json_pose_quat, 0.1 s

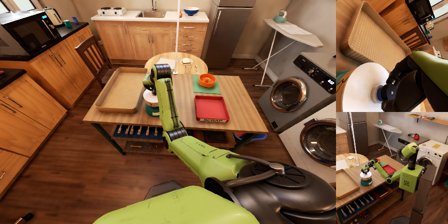R 653 -72 184, 30 -29 -91, 70 71 0, 30, tips 15 23 124, 24 68 125, 5 68 127, -11 43 56. Base. Head -15 52. Camera 123 -19 632, 60 -16 -79, -26 -97 0
{"arm": {"position": [0.653, -0.072, 0.184], "rotation": [0.197, 0.371, 0.904, -0.078], "gripper": 0.030, "thumb": [0.015, 0.023, 0.124], "index": [0.024, 0.068, 0.125], "middle": [0.005, 0.068, 0.127], "ring": [-0.011, 0.043, 0.056]}, "base": [0.000, 0.000, 0.000], "head": [-0.260, 0.906]}

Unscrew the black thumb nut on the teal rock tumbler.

{"arm": {"position": [0.653, -0.073, 0.184], "rotation": [0.155, 0.416, 0.893, -0.070], "gripper": 0.034, "thumb": [0.015, 0.020, 0.124], "index": [0.024, 0.071, 0.125], "middle": [0.005, 0.071, 0.127]}, "base": [0.000, 0.000, 0.001], "head": [-0.259, 0.904]}
